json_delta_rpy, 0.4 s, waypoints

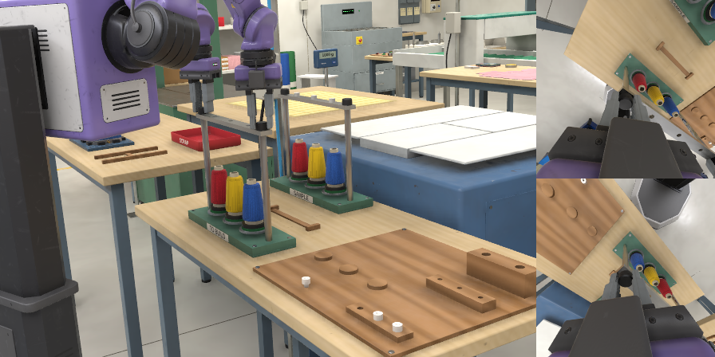R 394 -195 279, 0 0 -100, -51 86 0, 25. L 525 85 280, 0 0 -100, 5 -100 0, 25. Base. Camera -784 -1088 534, 77 58 -25, 59 -81 -6

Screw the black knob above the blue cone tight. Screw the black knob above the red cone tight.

{"right": {"position": {"x": -0.9, "y": 0.2, "z": -1.1}, "rotation": {"roll": 0.0, "pitch": 0.0, "yaw": -17.0}, "grip": 0.00}, "left": {"position": {"x": -0.8, "y": 0.1, "z": -0.1}, "rotation": {"roll": 0.0, "pitch": 0.0, "yaw": -17.5}, "grip": 0.00}, "base": {"forward": -0.1, "left": 0.0, "turn_left": 0.0}}
